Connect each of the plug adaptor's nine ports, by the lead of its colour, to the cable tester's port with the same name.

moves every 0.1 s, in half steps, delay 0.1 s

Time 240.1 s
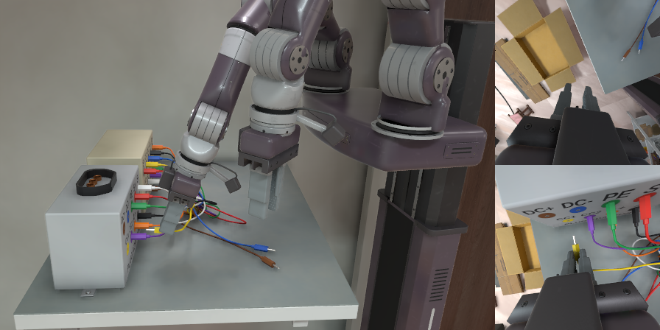C520 R462614446464593498491499600010e510510485 L509580404496600503552499585025e543465427

R482516496499500504500
R492508499
hold
hold
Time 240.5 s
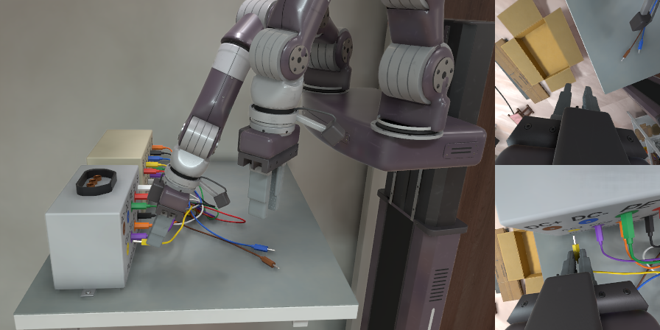C520 R458618444462592497491499600010e509514484 L509580404496600503552499585025e543465427

R501498503
hold
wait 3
R500496500
hold
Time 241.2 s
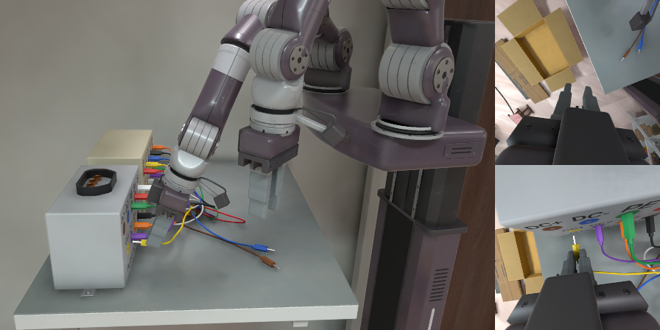C520 R458618444462592497491499600010e509514484 L509580404496600503552499585025e543465427

hold
hold
hold
R499510504498500499500
R495518503
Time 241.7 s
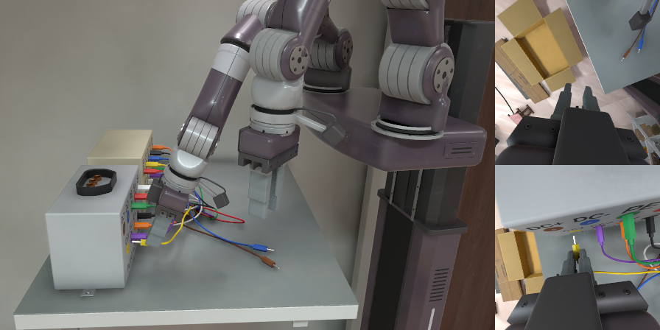C520 R458618444462592497491499600010e508515484 L509580404496600503552499585025e543465427

R492516504
R490508503497500501500
R493502502
R496500501
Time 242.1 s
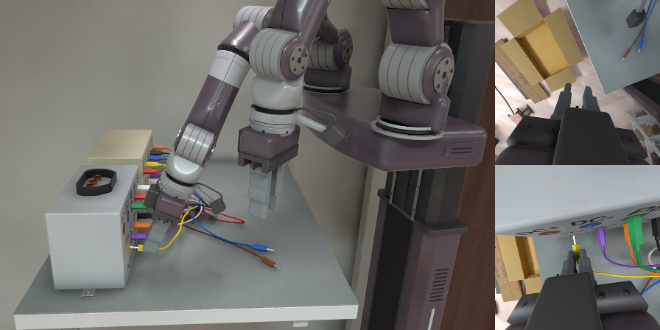C520 R456621444462592496491500600010e507517485 L509580404496600503552499585025e543465427

R496498501
R491498501
R487496500
R485496499
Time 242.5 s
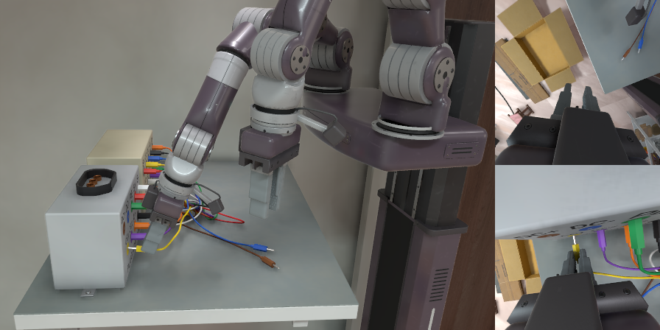C520 R455621444463593496490500600010e506518485 L509580404496600503552499585025e543465427

R484494499
R485494499
R490494499499500502500
hold
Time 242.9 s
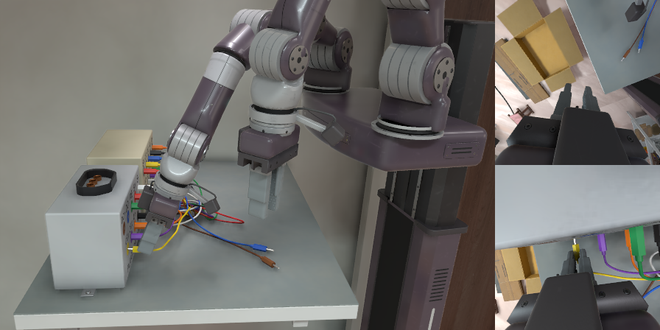C520 R454622444464593496490500600010e505519485 L509580404496600503552499585025e543465427

hold
hold
R484496499
R479496499498500506500
R473496497
